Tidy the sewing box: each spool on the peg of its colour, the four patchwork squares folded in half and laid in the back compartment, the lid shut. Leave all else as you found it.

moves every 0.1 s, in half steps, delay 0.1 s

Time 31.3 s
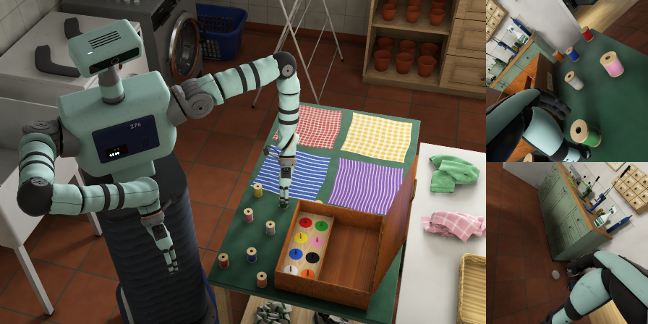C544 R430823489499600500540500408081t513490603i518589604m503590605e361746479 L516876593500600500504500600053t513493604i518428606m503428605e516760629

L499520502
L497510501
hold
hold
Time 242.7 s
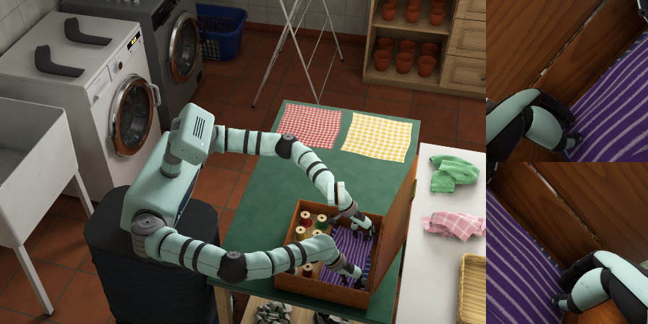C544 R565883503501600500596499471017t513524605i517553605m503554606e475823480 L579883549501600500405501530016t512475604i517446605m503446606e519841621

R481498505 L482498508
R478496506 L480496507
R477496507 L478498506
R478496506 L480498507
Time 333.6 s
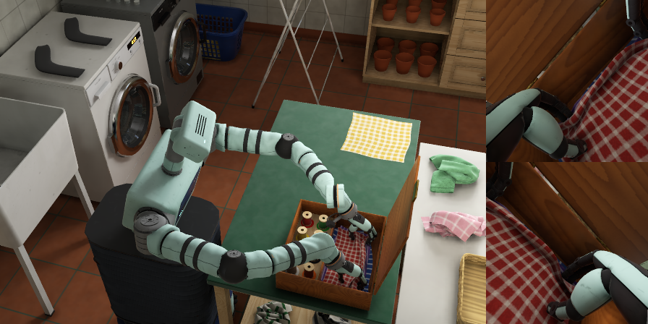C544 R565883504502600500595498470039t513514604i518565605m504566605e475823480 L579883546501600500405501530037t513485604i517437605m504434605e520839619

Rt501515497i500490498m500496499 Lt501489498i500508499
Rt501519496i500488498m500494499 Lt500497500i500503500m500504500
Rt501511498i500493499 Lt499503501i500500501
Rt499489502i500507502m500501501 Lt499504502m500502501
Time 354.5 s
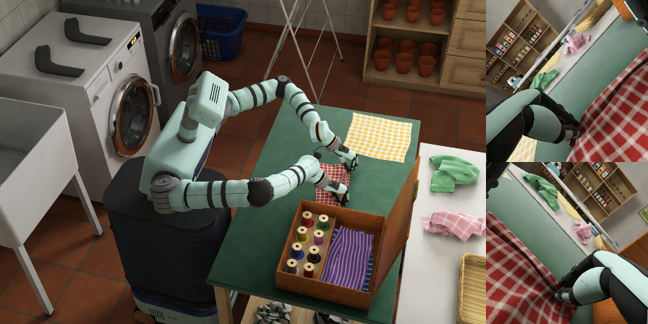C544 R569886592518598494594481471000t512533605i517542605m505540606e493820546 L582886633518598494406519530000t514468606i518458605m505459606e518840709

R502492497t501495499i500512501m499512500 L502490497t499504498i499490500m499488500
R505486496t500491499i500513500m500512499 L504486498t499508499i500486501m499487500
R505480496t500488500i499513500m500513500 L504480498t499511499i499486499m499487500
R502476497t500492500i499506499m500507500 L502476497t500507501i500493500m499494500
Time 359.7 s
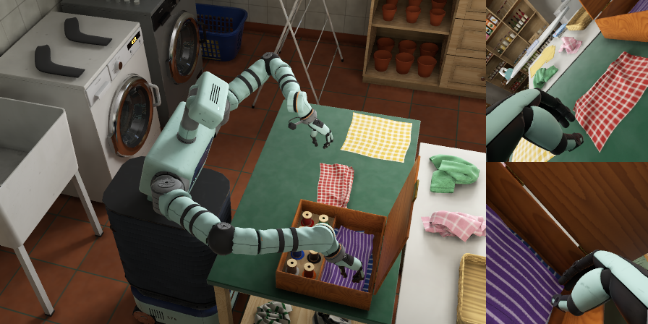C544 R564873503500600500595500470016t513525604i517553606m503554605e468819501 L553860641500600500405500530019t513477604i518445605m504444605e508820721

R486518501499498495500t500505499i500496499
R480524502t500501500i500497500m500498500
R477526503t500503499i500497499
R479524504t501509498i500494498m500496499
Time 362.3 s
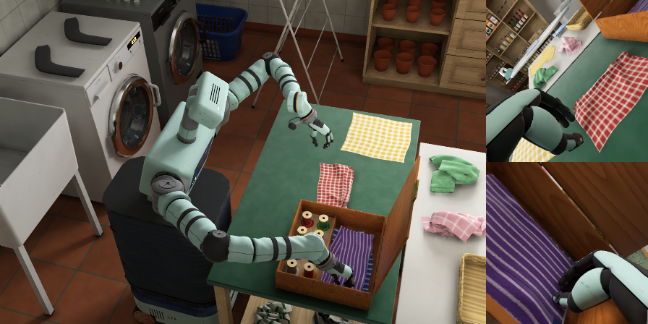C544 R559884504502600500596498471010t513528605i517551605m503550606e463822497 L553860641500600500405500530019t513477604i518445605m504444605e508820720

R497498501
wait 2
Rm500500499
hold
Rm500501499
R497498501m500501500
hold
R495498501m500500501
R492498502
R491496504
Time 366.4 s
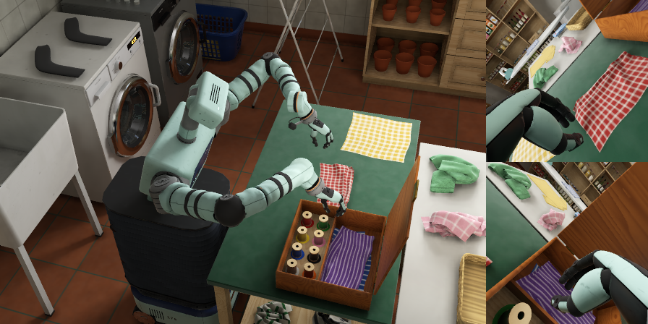C544 R555855558508600497595491470019t512523604i517555605m503555605e474803515 L553860642500600500405500530019t513477604i518445605m504444605e508820720

R489506584499500497500
R488506574
R488508567499500497500
R489512554500500496500
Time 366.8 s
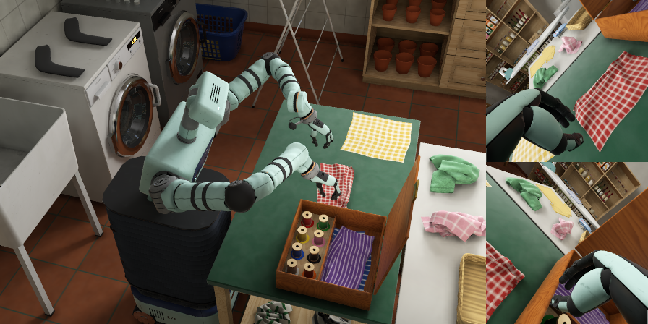C544 R554857577510599496595489470019t512523604i517555605m503555605e481801527 L553860642500600500405500530019t513477604i518445605m504444605e508820720

R488516544500498496500
R488532535499498495500
R490548529499500495500
R489556522499500495500
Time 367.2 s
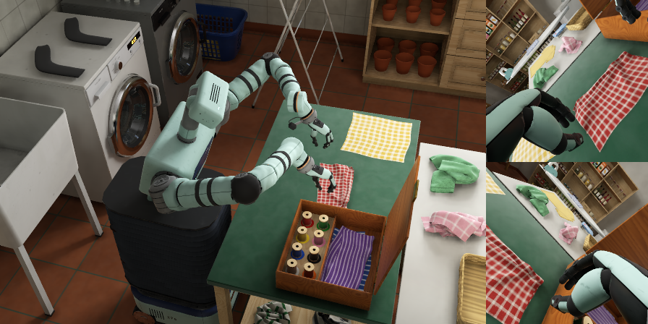C544 R552862587514599495595486471019t512523604i517555605m503555605e485802534 L553860642500600500405500530019t513477604i518445605m504444605e508820720

R491556515500500496500
R492534509
hold
hold
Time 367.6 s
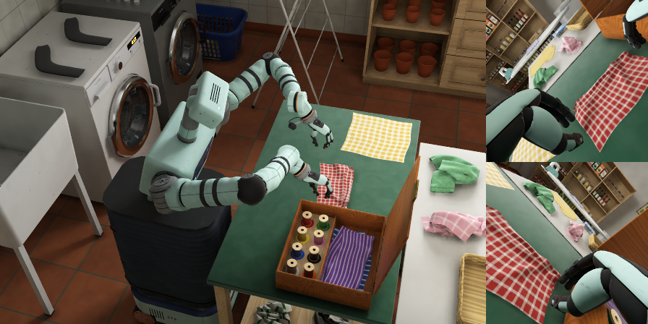C544 R550874591516599495594483471019t512523604i517555605m503555605e488807538 L553860642500600500405500530019t513477604i518445605m504444605e508820720

R498496499
R498500499
R499512497498500499500
R500524496
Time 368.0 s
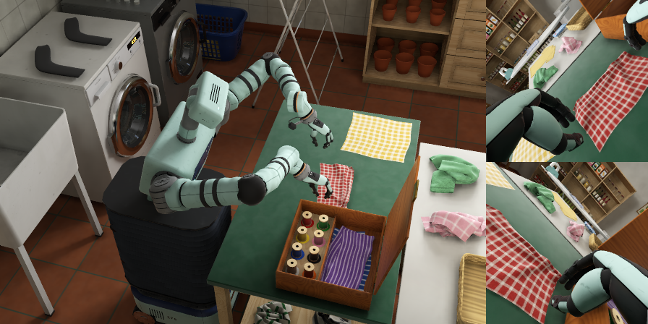C544 R550874591516599495594483471019t512523604i517555605m503555605e488808538 L553860642500600500405500530019t513477604i518445605m504444605e508820720

R498530496
R497534498
R497532498
R498524499
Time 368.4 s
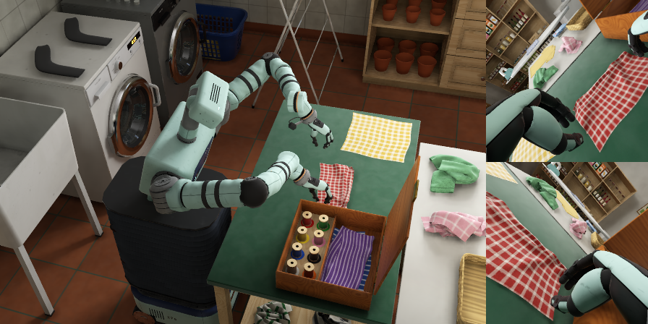C544 R551881591517598494594482471019t512523604i517555605m503555605e490812539 L553860642500600500405500530019t513477604i518445605m504444605e508820720

R498518499
R498512499
R497506498
hold
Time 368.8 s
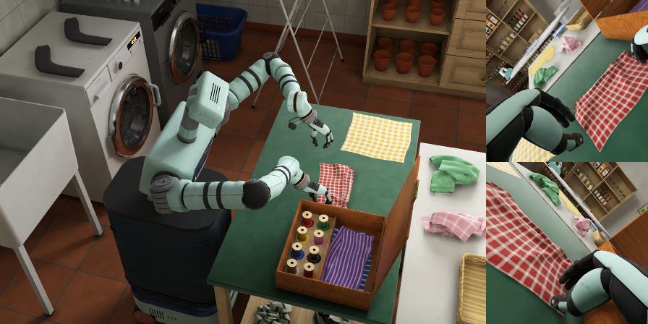C544 R551886591517598494594482471019t512523604i517555605m503555605e491815539 L553860642500600500405500530019t513477604i518445605m504444605e508820720

hold
hold
R498498499
hold
R498500496
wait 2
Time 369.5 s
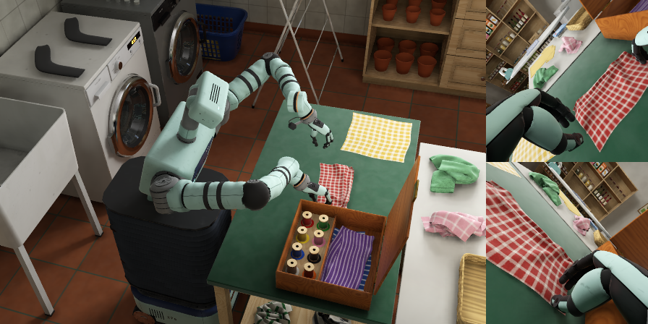C544 R551887591517598494594482471019t513524604i517555605m503555605e491815539 L553860642500600500405500530019t513477604i518445605m504444605e508820720

Rt500499501
hold
Rt499499501
hold
hold
R498500499t499498500
R498498499
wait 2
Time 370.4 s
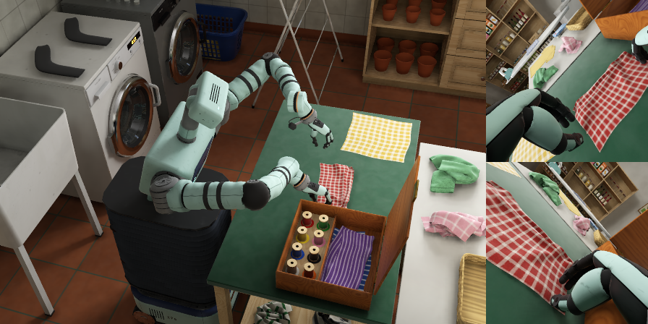C544 R551886591517598494594482471019t513524605i517555605m503555605e491815539 L553860642500600500405500530019t513477604i518445605m504444605e508820720

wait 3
R496498500t499498500
R491498499
R488498500
R485498502t499498500
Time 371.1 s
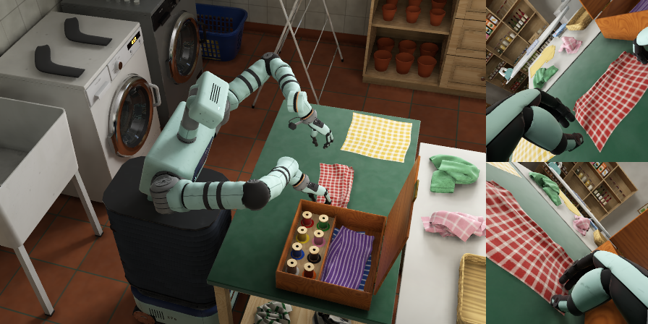C544 R550886591517598494594482471019t513524604i517555605m503555605e491815539 L553860642500600500405500530019t513477604i518445605m504444605e508820720

R484498504
R484498504
R484498504
R482496503t500497500
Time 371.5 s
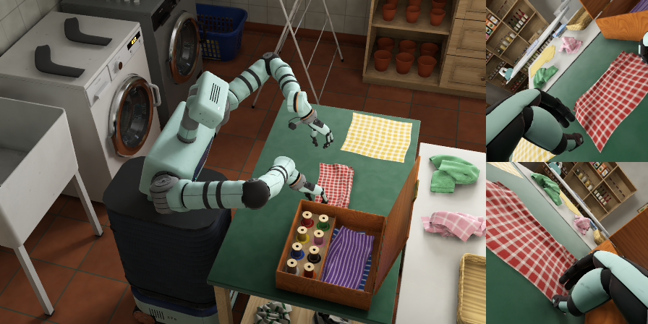C544 R547887592517598494594482471018t512525604i517555605m503555605e490814539 L553860642500600500405500530019t513477604i518445605m504444605e508820720

R482496503
R484498504t500497501
R486498503t500499501
R487498502
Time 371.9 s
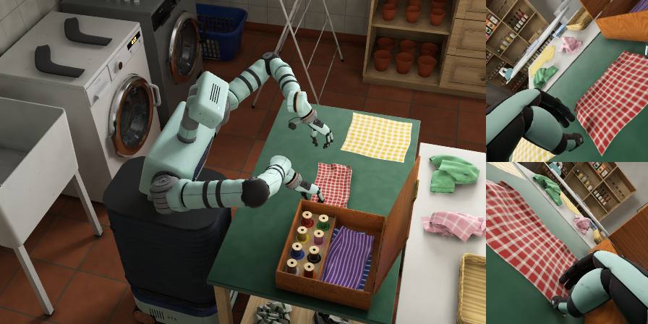C544 R544887593517598494594482471019t512523604i517555605m503555605e490813540 L553860642500600500405500530019t513477604i518445605m504444605e508820720

R490498501
R493498500t501498501
R496496500
Rt501497500
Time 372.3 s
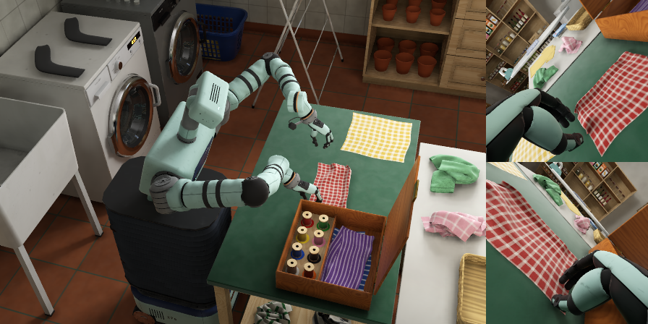C544 R542887593517598494594482471018t512525605i517555605m503555605e490812540 L553860642500600500405500530019t513477604i518445605m504444605e508820720

R499490497t500497500
R502482497
R508474495t499500500
R515468495t500501500
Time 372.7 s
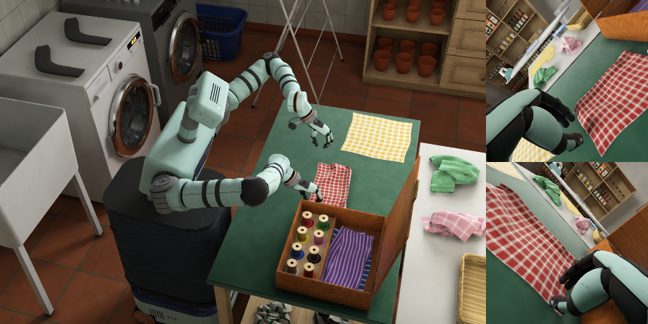C544 R543884593517598494594482471021t513522605i517555605m503555605e490811540 L553860642500600500405500530019t513477604i518445605m504444605e508820720

R517466494
R518468492t500501500
R513478494
hold
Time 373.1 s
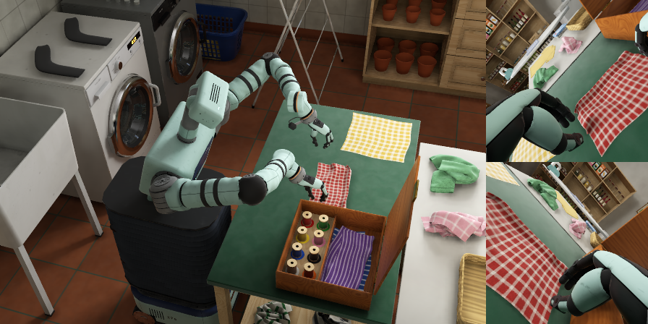C544 R547878592517598494594482471020t513523605i517555605m503555605e489808539 L553860642500600500405500530019t513477604i518445605m504444605e508820720

hold
hold
R490500501502498501500t500495500i500506500m500505500 L501512498499500497500t500506500i500494500m500494500
R485502502502498504500t500489500i500511500m500511500 L504528498499500495500t500511500i500488500m500489500
R484506504503500507500i500511500 L505538496500500493500
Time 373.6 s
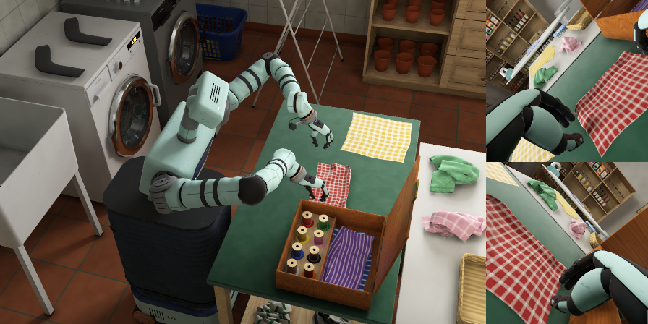C544 R547878592516599495594483471021t513523605i517556605m503556605e488808538 L554862642501600499405501530021t513477604i518444605m504444605e508820721

R485508505502500508500m500507500 L505542496498498492500t500507500
R487508502503500507500 L502544497496498491500i500498500
R490508501503500507500 L501544498498500492500
R490512501 L499544497499500495500
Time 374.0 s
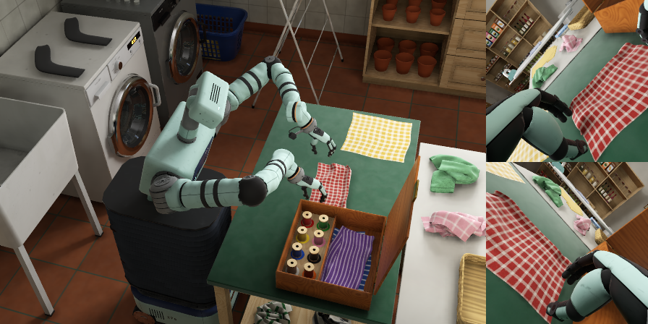C544 R544880593511599497595488471041t513513605i517566605m503566606e489809538 L555871641507600498405507529041t513487604i518433605m504434605e508825721

R492514502 L498542499499500497500
R495512501 L498538499
R496512500 L498534499
R497512498 L498524499
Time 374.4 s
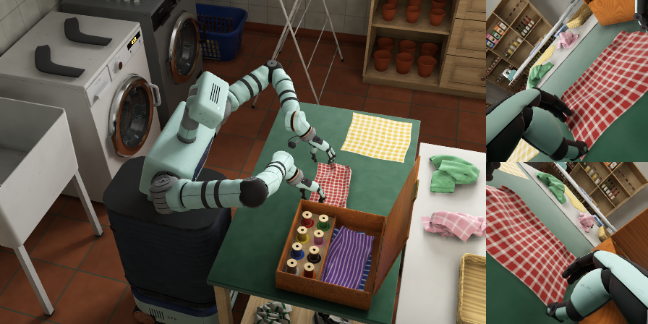C544 R543883594509600497595490471042t513512605i517567605m503566606e489811538 L556882641509600497405510529042t513488604i518433605m504434605e509830721

R497512498 L498516499
R497510498 L497510498
R498506499 L497504498
L498500499
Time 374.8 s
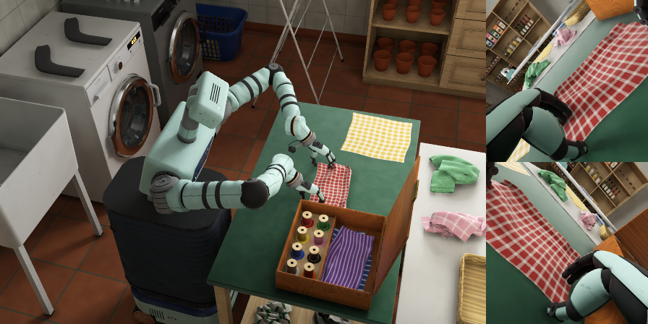C544 R542887593509600497595490471042t513512605i517567605m503566606e490813538 L556886641509600497405510529042t513488604i518433605m504434605e510832721

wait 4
R498498499t501499500
hold
hold
R496496500
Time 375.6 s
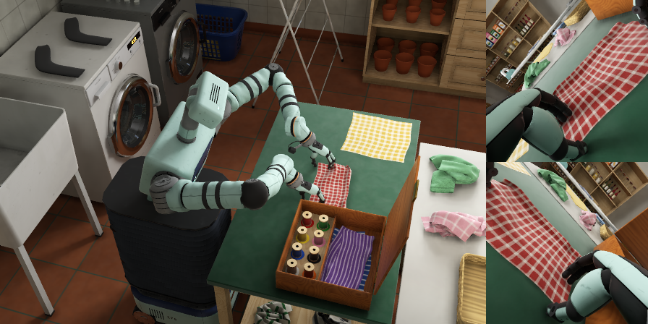C544 R542887593509600498595491471042t512512605i517567605m503566606e490813538 L556887641509600497405509529042t513488604i518433605m504434605e510833721

hold
hold
R498498499
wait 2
R501498498t500501500 L499498497502500501500
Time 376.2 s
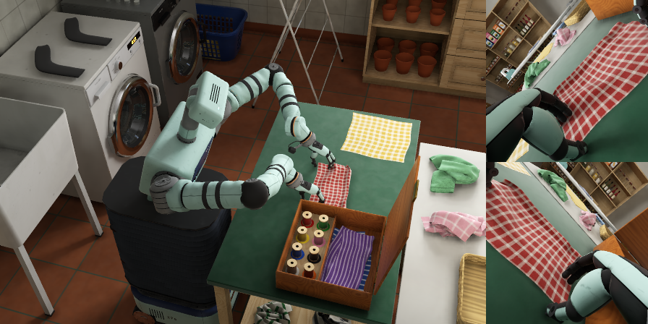C544 R542887594509600497595490471043t513511605i517567605m503566606e490813538 L556887641509600497405510529042t513488604i518433605m504434605e510832721

R502498497501502503500 L502498497501500503500
R505498496501502505500 L505498496501500503500
R507498497502500504500 L507498497502500504500
R508498495 L507498497
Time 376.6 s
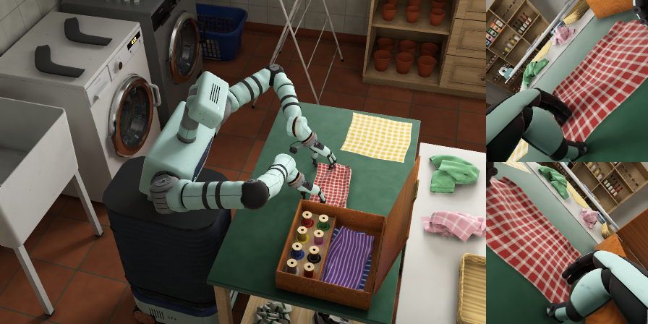C544 R543887593507600498595493470042t513512605i517567605m503566606e490813538 L557887640507600498405507529042t512488604i518433605m504434605e511833720

R508498495501500503500 L508498495501500503500
R508498495 L509498496
R509498496 L509498496
R508496495 L508496495
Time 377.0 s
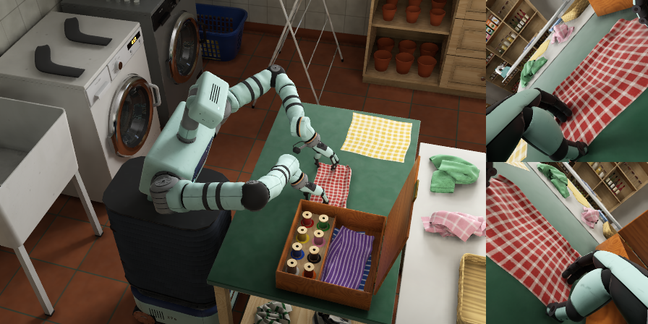C544 R546887592505600499595495470042t513512605i517567605m503566606e490814538 L559887640505600499405505529043t513489604i518433605m504434605e512833718

R507496497 L507496497t500498500
hold
R498498499
hold
Lt500501500
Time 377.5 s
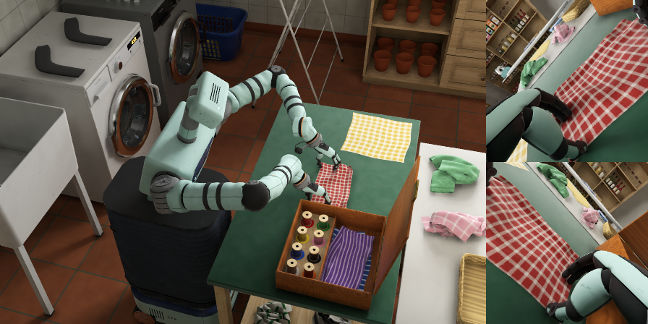C544 R547887592505600499595495470042t513512605i517567605m503566606e490815538 L561887639505600499405505529041t513487604i518433605m504434605e512833718

Lt500501500
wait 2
R498500499t499500500 L498498499499500502500
R498502499501498503500 L498500499501500503500
R498504499501498505500 L498500499502500504500
L499500497
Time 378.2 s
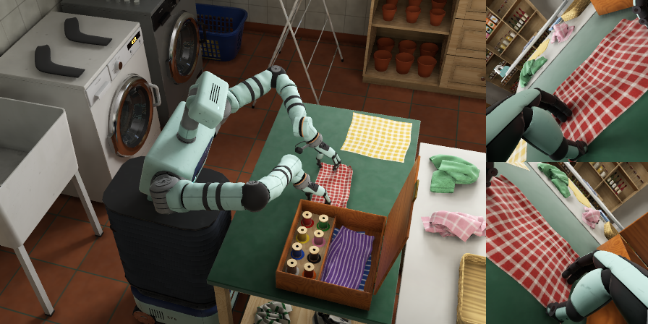C544 R547887592504600499596496471041t513513604i517567605m503567606e490815538 L561887639504600499404504529041t513488604i518433605m504434605e513833718

Rt500499500 L499500497501500503500
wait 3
R497500498t499499500
L498502499m500499500
R499500497t499498500
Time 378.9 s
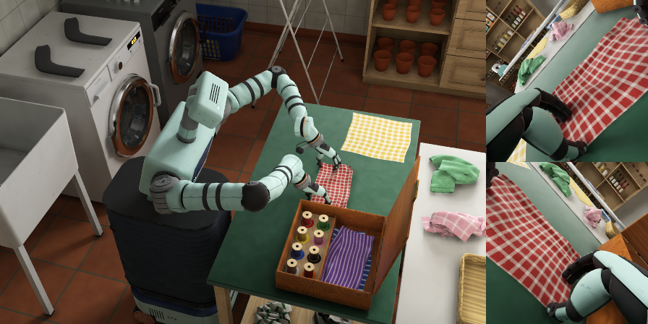C544 R547887592503600499596497471042t513512604i517567605m504567605e490815538 L561888639502600500404502529042t513488604i518433605m503434605e513833717

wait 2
R502500497t499502500i500498500m500497500 L502500497t500497500i500503500m500502500
R507500497t500505500i500495500m500495500 L507500497t500495500i500505500m500504500
R508500495t500505500m500495500 L507500497m500504500
R505500496i500496500 L505500496i500504500m500504500
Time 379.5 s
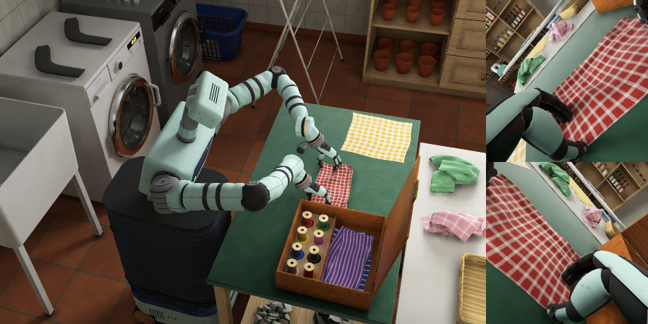C544 R548887592503600499596497471039t513512604i517564605m504563605e490816538 L562888639502600499404502529038t512487604i518437605m504437605e513834716

R502500497500500500500t500505500i500497500m500498500 Lt500495500m500503501
R501500498 L501500498
Rt500505500 Lt500499500m500499500
R499500497500500500500t500507499i500497500m500498500 Lt501486497i500509498m500504499
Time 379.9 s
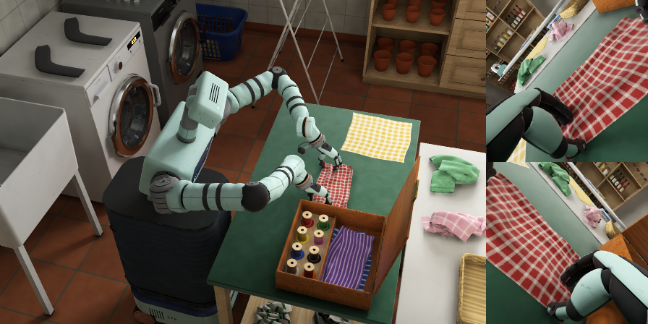C544 R549887592502600499596498471035t513513605i517560605m504560605e491816538 L562887639502600499404502529031t512484604i518440605m504440605e514834716

Rt502521495i500488497m500494498 Lt502474492i499517495m500508497
Rt503532490i500481494m500489497 Lt503472491i499517495m500510497
Rt502525492 Lt502485495i500510497m500507498
Rt501509497i500493498m500494499 Lt500499501i500502501m500503501
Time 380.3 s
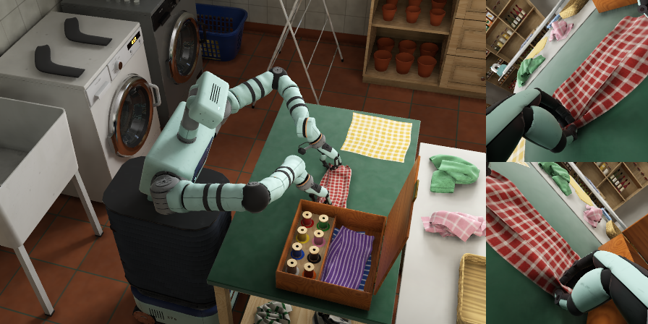C544 R549888591502600499596498471002t514535600i517547602m504553603e491816538 L563888639502600499404502529002t514465600i517452602m504448602e514834716

R497496501t500501500i500497500 Lt500501502
Rt499497502i500498501m500499502 Lt500503502i500500501
Rt499495502i500500501 Lt500504502m500501501
Rt499495502i500500501 Lt500504502i500499501
